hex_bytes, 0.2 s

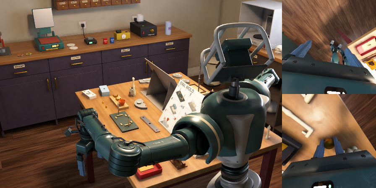R 616 1037 1763, 2 100 0, 99 -2 -12, 29. L -197 787 993, 0 100 0, 44 0 90, 110. Base. Camera 1053, 0 44 90, 100 1 0

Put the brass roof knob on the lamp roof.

7FF7FF76F800800800FFF800800800800800800000800800800
